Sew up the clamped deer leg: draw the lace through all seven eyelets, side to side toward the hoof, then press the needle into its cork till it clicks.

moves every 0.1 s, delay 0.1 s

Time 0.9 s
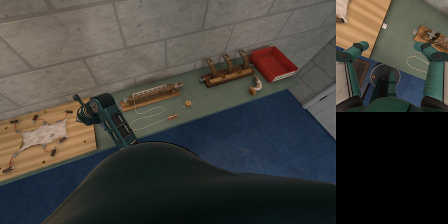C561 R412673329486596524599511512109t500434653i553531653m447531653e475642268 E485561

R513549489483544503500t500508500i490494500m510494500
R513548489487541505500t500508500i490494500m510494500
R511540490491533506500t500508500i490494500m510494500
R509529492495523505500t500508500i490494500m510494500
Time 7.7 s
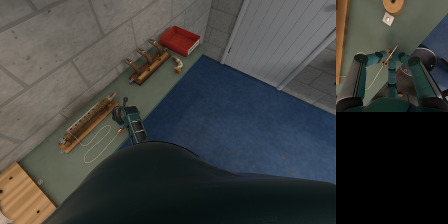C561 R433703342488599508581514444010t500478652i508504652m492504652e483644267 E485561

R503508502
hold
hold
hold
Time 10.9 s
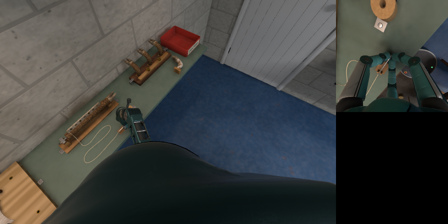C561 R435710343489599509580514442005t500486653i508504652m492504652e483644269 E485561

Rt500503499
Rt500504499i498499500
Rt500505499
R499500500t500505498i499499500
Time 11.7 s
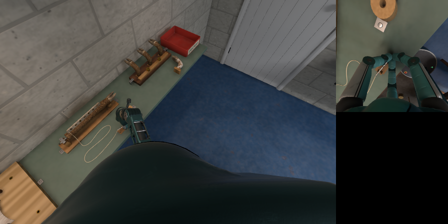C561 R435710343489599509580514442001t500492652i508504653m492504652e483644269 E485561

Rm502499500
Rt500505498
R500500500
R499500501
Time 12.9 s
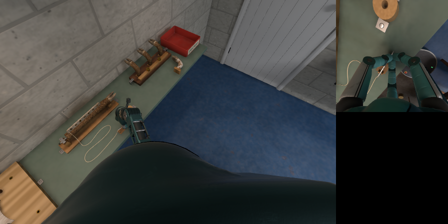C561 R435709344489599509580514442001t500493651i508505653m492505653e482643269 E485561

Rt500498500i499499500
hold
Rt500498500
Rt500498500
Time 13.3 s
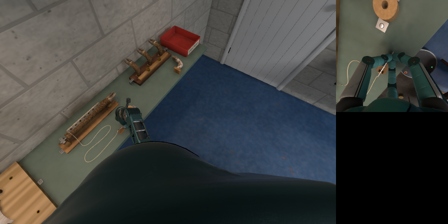C561 R435709344489599509580514442002t500491651i508505653m492505653e482643269 E485561

Rt500497500
hold
Rt500497500
Rt500497500
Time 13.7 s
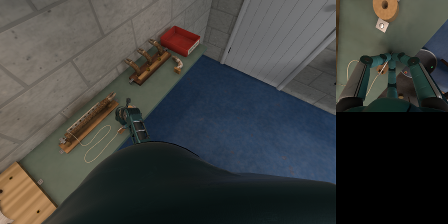C561 R435709344489599509580514442003t500488651i508504653m492505653e482643269 E485561

hold
Rt500497500
Rt500496500
Rt500496501
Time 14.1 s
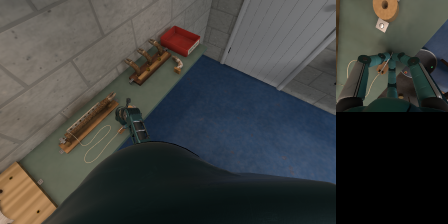C561 R435709344489599509580514442005t500485651i508504653m492505653e482643269 E485561

Rt500495501
hold
hold
hold
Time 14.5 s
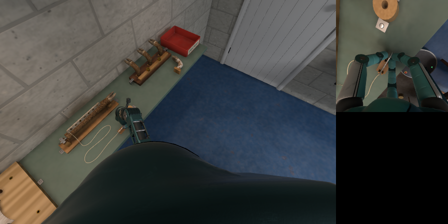C561 R435709344489599509580514442009t500479652i508504653m492505653e482643269 E485561

hold
R500501500
R500502500
R500502500
hold
Rm501499499
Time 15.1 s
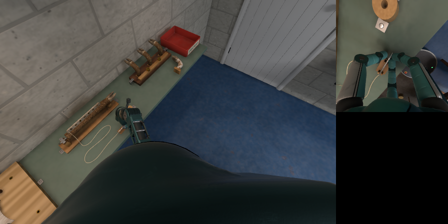C561 R435710344489599509580514442009t500479652i508504653m492504653e482643269 E485561

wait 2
Rt500502501
hold
Rm500500501
Rt500502500m500500501
Rt500502501m500500499
Rm500500499
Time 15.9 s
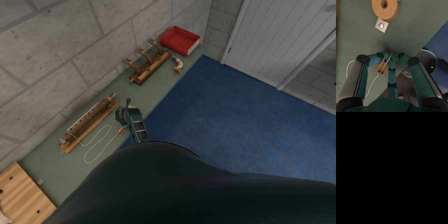C561 R435710344489599509580514442008t500481653i508504653m493504653e482643269 E485561

Rt500502500
Rt500502500
Rt500502500
Rt500502500m501500500
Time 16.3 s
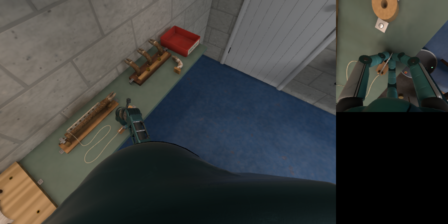C561 R435710344489599509580514442006t500484654i508504653m493504652e482643269 E485561

Rt500503500m502499500
Rt500503500
Rt500503500
Rt500504499
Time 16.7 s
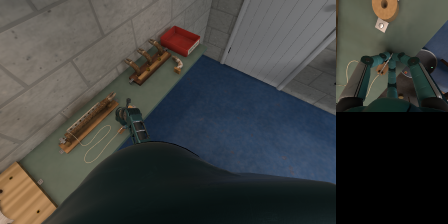C561 R435710344489599509580514442005t500486654i508505653m493504653e482643269 E485561

Rt500505498
Rt500506497m500500499
Rt500507497
Rt500507497
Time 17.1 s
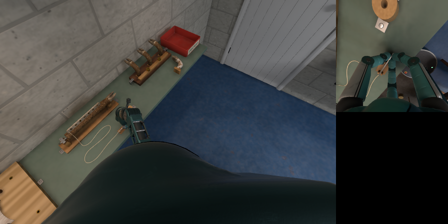C561 R435710344489599509580514442004t500487654i508505653m493504653e482643269 E485561

Ri500500499
Rt500507497
R500496500
R500490500
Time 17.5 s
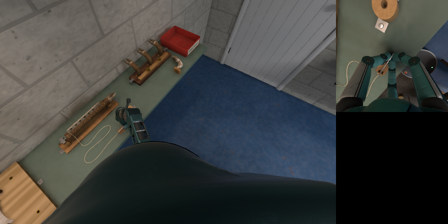C561 R435710344489599509580514442004t500488654i509505653m492504652e482643269 E485561

R500482500
R500476499500499499500
R497475492504491494500
R493478483509482489500
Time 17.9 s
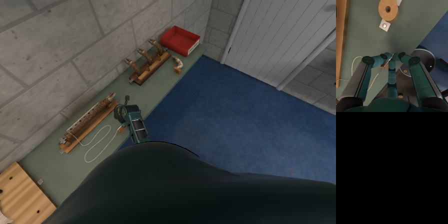C561 R435702343490599510581513443004t500488654i509505653m492505652e483644268 E485561

R491486476513475485500
R490493474514472484500
R490498473514470484500
R490499473515470484500
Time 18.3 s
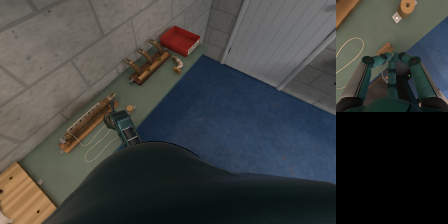C561 R431696334504596528598502479004t500488654i509505653m492505652e483646261 E485561

R491499473515470485500
R491498473514470486500
R492498473514469487500
R492498474514469487500
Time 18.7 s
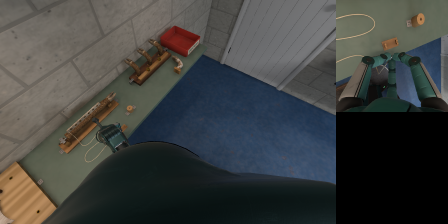C561 R428695323506585552596480521004t500488654i509505653m492505652e487648251 E485561

R492499474513469488500
R492499474513468488500
R492498474513468489500
R492498474513468490500
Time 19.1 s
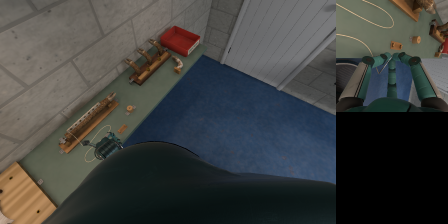C561 R424694312492573568572457555004t500488654i509505653m492505652e494648244 E485561

R493498475513467490500
R493498475513467490500
R493498475513467491500
R493498475512466491500
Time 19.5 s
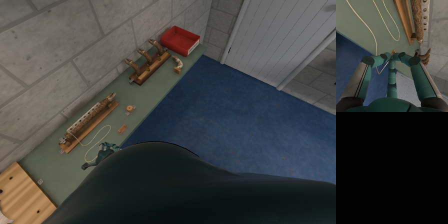C561 R420693301467562572533437570004t500488654i509505653m492505652e501648239 E485561

R492498476511466492500
R492498476511466492500
R492498476511466493500
R492497476511465493500
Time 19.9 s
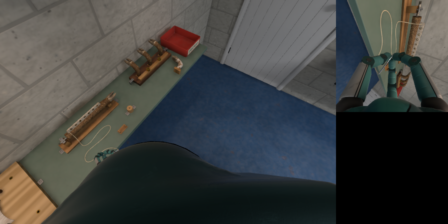C561 R417692290441556558491423563004t500488654i509505653m492505652e507647237 E485561

R492498477510465493500
R492498477509465493500
R491497477509465494500
R491497477509465494500
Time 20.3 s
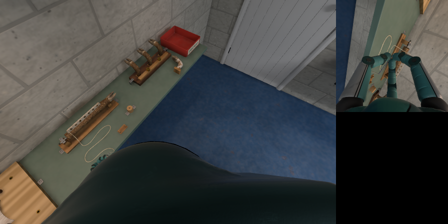C561 R413691279423555531456418538004t500488654i509505653m492505652e508647236 E485561

R490497477508464494500
R490496477508464494500
R490497476507464494500
R490497476506464495500
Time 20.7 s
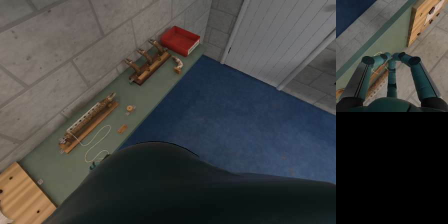C561 R409690269420560496440420500004t500488654i509505653m492505652e503648239 E485561

R489497477506463495500
R489497476505463495500
R489496476505464495500
R490497478504466495500
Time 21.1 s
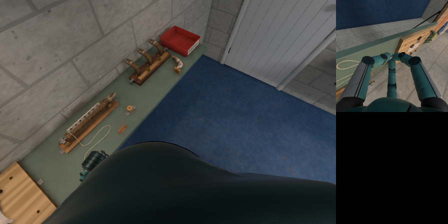C561 R405689257437567462445426461004t500488654i509505653m492505652e493648244 E485561

R492498482503473496500
R494498487502481497500
R497498493501490499500
R499499498500496500500
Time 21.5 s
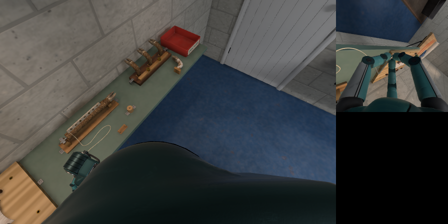C561 R403688250457572446459431441004t500488654i509505653m492505652e482647248 E485561

hold
hold
hold
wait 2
B506500500
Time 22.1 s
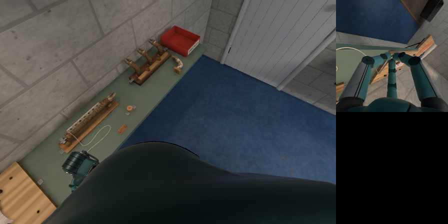C561 R403688250458572445460431440004t500488654i509505653m492505652e481647248 E485561

B517500500
R500500501 B530500500
B542500499
B552500499
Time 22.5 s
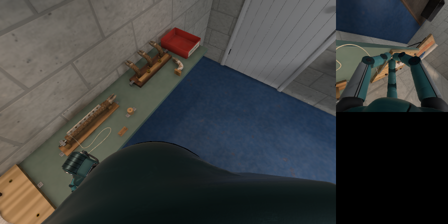C561 R403688251457572445460431440004t500488654i509505653m492505652e480647251 E485561

B559500499
B563500500
B565500499
B563500499
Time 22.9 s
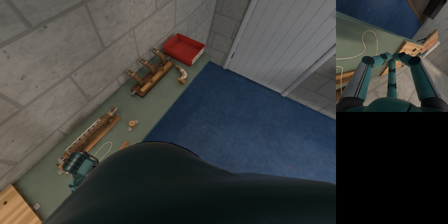C561 R403688249458572445460431440004t500488654i509505653m492505652e481647248 E485561

B559500499
B552500500
B543500500
B531500500
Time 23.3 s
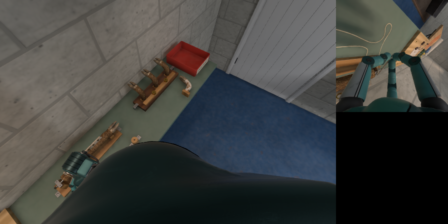C561 R403688249458572445460430440004t500488654i509505653m492505652e481647247 E485561

B519500500
hold
hold
hold
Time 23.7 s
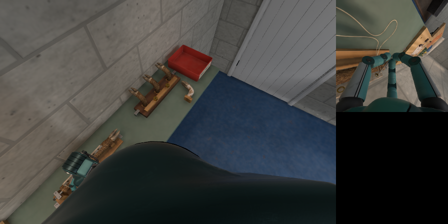C561 R403688249458572445460430441004t500488654i509505653m492505652e481647247 E485561

hold
hold
hold
hold
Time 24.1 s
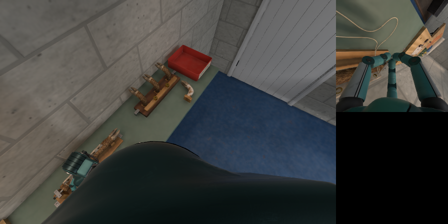C561 R403688250458572445460431440004t500488654i509505653m492505652e481647249 E485561

hold
E501500
E514497
E542491
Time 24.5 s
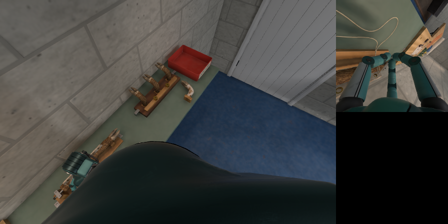C561 R403688250458572445460431440004t500488654i509505653m492505652e481647249 E485561

E575484
E599478
E604477
E587481
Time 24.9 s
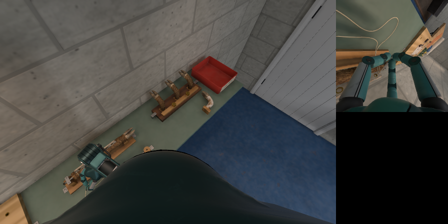C558 R410689271445572457446431452004t500488654i509505653m492505652e486648251 E500558

E555488
hold
hold
hold
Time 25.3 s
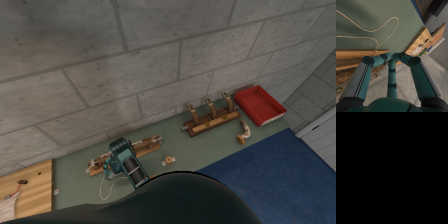C554 R426690294435572475435431470004t500488654i509505653m492505652e492649253 E517554

hold
hold
hold
R498502503502499494500
R496504506505498489500
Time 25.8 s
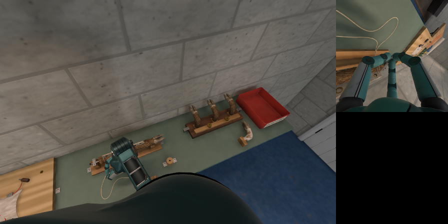C554 R427690295435572476434431470004t500488654i509505653m492505652e493649253 E517554

R494504508506497487500
R494504508505497488500
R496502505503499492500
hold
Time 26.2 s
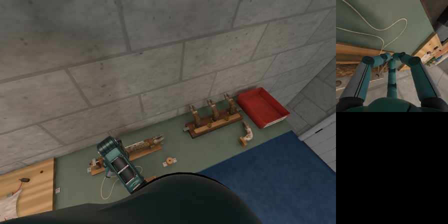C554 R425692298450584480424446463004t500488654i509505653m492505652e487648257 E517554

R501500500501500500500
hold
hold
hold
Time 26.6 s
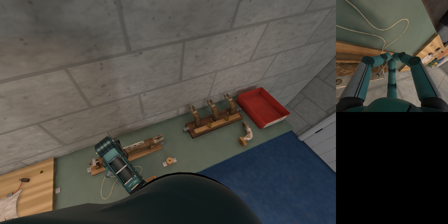C554 R425692299451585481424447462004t500488654i509505653m492505652e485648257 E517554

hold
R499500502
R498500504499500500500
R497499506
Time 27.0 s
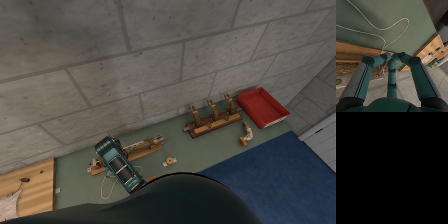C554 R425692299451585480424447463004t500488654i509505653m492505652e485648258 E517554

R497499508
R496500511
R495501512
R494500514
